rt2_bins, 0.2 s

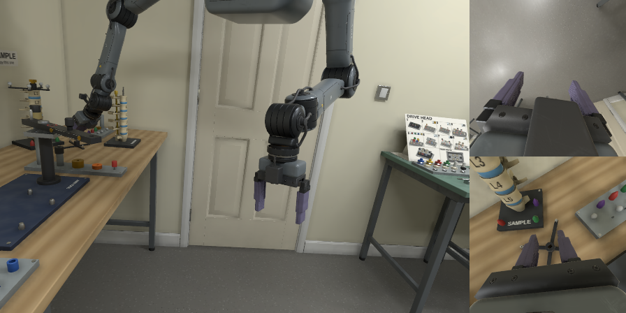R 204 -723 893, 16 -69 -71, -97 -23 1, 39. L 272 301 921, 0 11 -99, -5 -99 -11, 94. Base. Camera 821 511 1213, -81 -51 -29, -56 82 11

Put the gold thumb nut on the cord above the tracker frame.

0 129 129 116 128 128 128 149 128 128 128 128 128 128 0 128 128 128
